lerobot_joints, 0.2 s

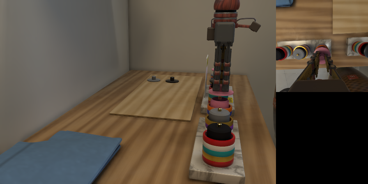R joints -25 1 41 110 0 28 30, 412 176 162, 0 0 -100, -10 -100 0, 20. Torso joints 316. Base. Camera 506 1030 372, 17 -95 -27, -98 -18 -1
{"j1.pos": -24.6, "j2.pos": 1.3, "j3.pos": 41.4, "j4.pos": 109.5, "j5.pos": 0.4, "j6.pos": 27.7, "j7.pos": 29.8, "grip.pos": 15, "t1.pos": 316.5, "forward.pos": 0.0, "left.pos": 0.0, "turn_left.pos": 0.0}

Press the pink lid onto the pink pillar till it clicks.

{"j1.pos": -24.6, "j2.pos": 2.0, "j3.pos": 41.8, "j4.pos": 109.2, "j5.pos": 0.4, "j6.pos": 27.0, "j7.pos": 29.8, "grip.pos": 7, "t1.pos": 316.5, "forward.pos": 0.1, "left.pos": -0.1, "turn_left.pos": 0.0}
